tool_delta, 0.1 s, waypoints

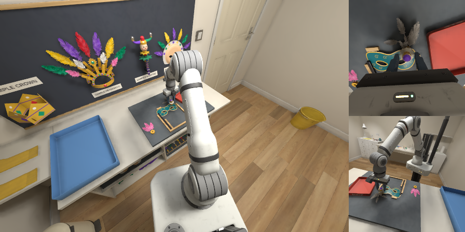R -26 639 695, 0 100 0, 81 -1 58, 42. Camera 708, 0 77 64, 100 0 0

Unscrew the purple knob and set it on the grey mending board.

R500500500500500501472
